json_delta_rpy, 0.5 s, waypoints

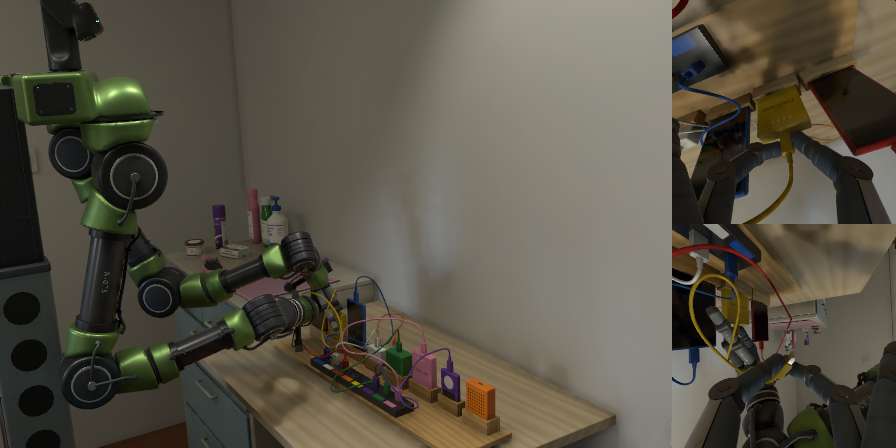R 456 -68 179, 36 88 -32, -93 36 -5, 47, tips 0 -8 146, 12 102 130, -12 11 146. L 606 21 130, 45 5 -89, 32 92 21, 53, tips 0 15 144, 12 -103 128, -12 -6 140. Base. Camera -201 -1519 748, 46 86 -23, 88 -48 -5

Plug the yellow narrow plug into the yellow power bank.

{"right": {"position": {"x": 0.3, "y": -0.2, "z": -0.2}, "grip": 0.25, "thumb": {"thumb_x": 0.0, "thumb_y": 4.7, "thumb_z": -1.8}, "index": {"index_x": 0.0, "index_y": 1.4, "index_z": -1.6}, "middle": {"middle_x": 0.0, "middle_y": -8.4, "middle_z": -3.3}}, "left": {"position": {"x": 0.0, "y": 0.3, "z": -7.9}, "rotation": {"roll": 0.0, "pitch": 0.2, "yaw": -0.1}, "grip": 0.31, "thumb": {"thumb_x": 0.0, "thumb_y": -5.1, "thumb_z": 3.4}, "middle": {"middle_x": 0.0, "middle_y": 14.7, "middle_z": -7.7}}}
